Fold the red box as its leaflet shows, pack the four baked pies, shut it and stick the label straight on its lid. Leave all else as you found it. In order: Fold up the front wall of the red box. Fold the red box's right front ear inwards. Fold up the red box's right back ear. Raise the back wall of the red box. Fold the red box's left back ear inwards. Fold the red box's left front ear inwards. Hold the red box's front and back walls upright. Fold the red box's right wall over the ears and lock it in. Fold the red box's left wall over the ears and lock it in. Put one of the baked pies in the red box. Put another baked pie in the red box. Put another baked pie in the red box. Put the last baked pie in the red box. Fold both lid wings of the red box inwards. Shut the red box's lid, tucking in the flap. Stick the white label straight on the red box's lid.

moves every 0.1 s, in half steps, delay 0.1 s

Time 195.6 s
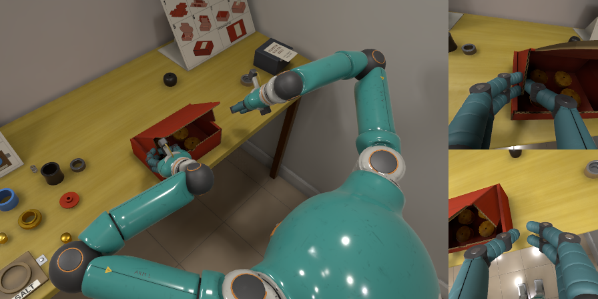C551 R524684438457581540583517554010t500486645i512513647m488513647e614648450 L466693397447550568574489566000t500507645i512493645m488492646e444665306

R497438483449558490500e445466491
R485444469454560481500e418458485
R479450461460562476500e414444474
R475456457461562471500e424424458
R465462450464562471500e421428450
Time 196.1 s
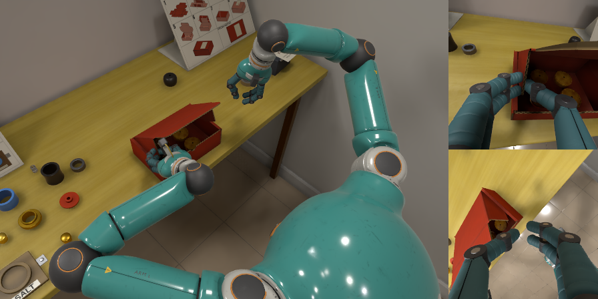C551 R524668432483597516598518492010t500486645i512513647m488513647e599637447 L466693397447551568574489566000t500507645i512493645m488492646e444665306

R452472443467560471500e410450450
R436490436474552472500e402466446
R423504433480544475500e398482442
R421512430484542476500
R431512437487536479500
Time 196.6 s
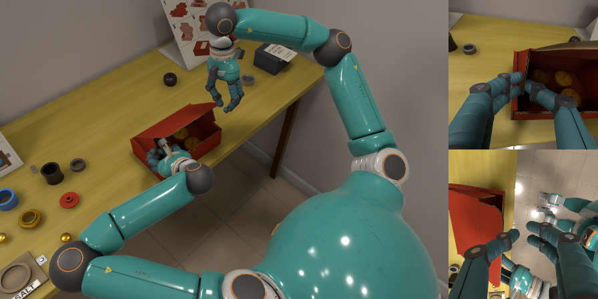C551 R510662415512599489580484442010t500486645i512513647m488513647e574625432 L466693397447550568574489566000t500507645i512493645m488492646e444665306

R458508463490522488500
R487502490
hold
hold
hold
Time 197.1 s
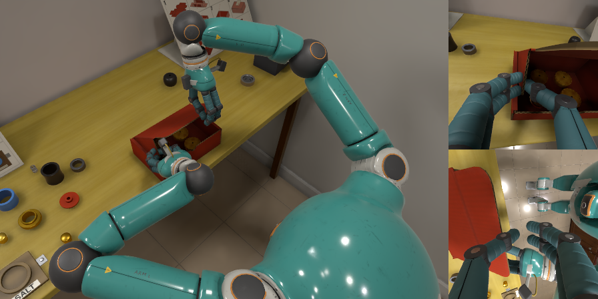C551 R500664406519596480567472431010t500486645i512513647m488513647e561626424 L466693397447551568574489566000t500507645i512493645m488492646e443665306

hold
hold
R499500501
hold
hold
R501504501
